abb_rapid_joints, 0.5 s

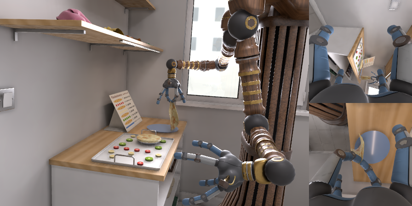R joints 91 70 -104 122 72 -91 79, 461 -444 231, -7 7 -99, 69 -72 -10, 0, tips 0 -9 165, 121 0 174, 0 10 165, -121 0 175. L joints 25 -14 64 96 88 -106 131, 239 560 143, 92 -31 -25, 39 62 68, 195, tips 0 110 179, 110 0 179, 0 -110 179, -110 0 179. Torso joints 519. Base. Camera 213 1417 512, 20 -97 -16, -98 -21 5
T_ROB_R: MoveAbsJ [90.9,69.9,-103.6,121.7,71.5,-90.7,79.4], vmax, fine, tool0;
T_ROB_R: g_MoveTo 0.0;
T_ROB_R: Set_thumb [0.0,-9.0,164.7];
T_ROB_R: Set_index [120.6,0.0,174.5];
T_ROB_R: Set_middle [0.0,9.8,165.4];
T_ROB_R: Set_ring [-121.1,0.0,174.6];
T_ROB_L: MoveAbsJ [25.4,-14.5,63.9,96.0,87.6,-106.4,130.8], vmax, fine, tool0;
T_ROB_L: g_MoveTo 195.4;
T_ROB_L: Set_thumb [0.0,109.7,178.9];
T_ROB_L: Set_index [109.7,0.0,178.9];
T_ROB_L: Set_middle [-0.4,-110.0,178.8];
T_ROB_L: Set_ring [-109.8,0.0,178.8];
Set_torso [518.6];
Set_base [0.0,0.0,0.0];

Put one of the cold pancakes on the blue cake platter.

T_ROB_R: MoveAbsJ [86.9,69.5,-102.6,111.1,72.8,-88.3,73.2], vmax, fine, tool0;
T_ROB_R: Set_thumb [0.0,-3.2,160.6];
T_ROB_R: Set_index [120.7,0.0,174.4];
T_ROB_R: Set_middle [0.0,0.7,159.1];
T_ROB_R: Set_ring [-121.7,0.0,174.1];
T_ROB_L: MoveAbsJ [25.4,-14.5,64.0,96.0,87.6,-106.5,130.8], vmax, fine, tool0;
T_ROB_L: Set_middle [0.0,-109.8,178.8];
Set_base [0.1,0.0,0.0];
